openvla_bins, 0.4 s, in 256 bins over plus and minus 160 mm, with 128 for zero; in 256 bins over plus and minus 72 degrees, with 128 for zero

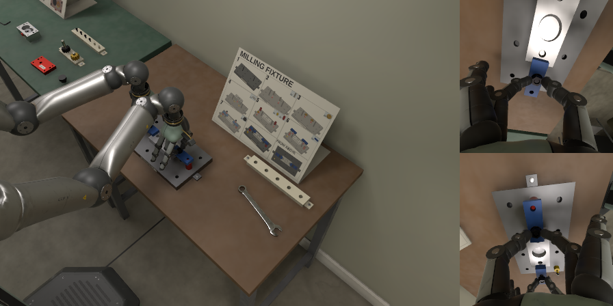R -171 -16 1330, -1 59 81, -71 56 -42, 13, tips 0 -17 145, 23 91 139, 0 14 146, -23 90 139. L -285 -106 1397, 0 60 80, -55 67 -50, 14, tips 0 17 145, 23 -82 143, 0 -14 146, -23 -83 143. Base. Camera 1158, 0 -59 -81

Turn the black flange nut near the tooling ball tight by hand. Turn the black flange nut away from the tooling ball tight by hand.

128 128 128 128 123 120 34 128 124 129 128 128 128 128 132 129 128 127 129 128 128 129 128 122 120 34 128 132 129 128 127 128 128 124 129 128 127 127 128 128 128
